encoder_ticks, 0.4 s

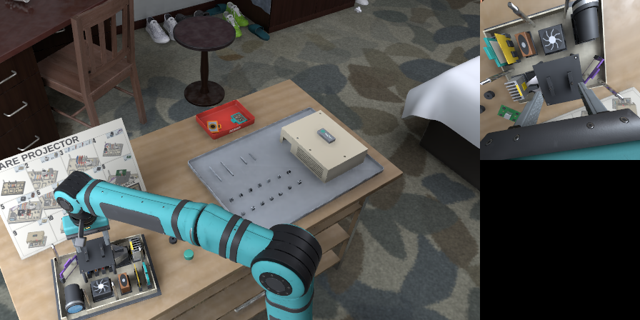R joints -8 4 100 0 76 44, 683 92 114, 0 0 -100, 58 81 0, 66. Camera -11 498 1216, 35 -60 -72, -83 -55 6
1953,2090,3191,2049,2909,2548,66

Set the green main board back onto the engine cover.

2033,2066,3198,2050,2927,2636,30
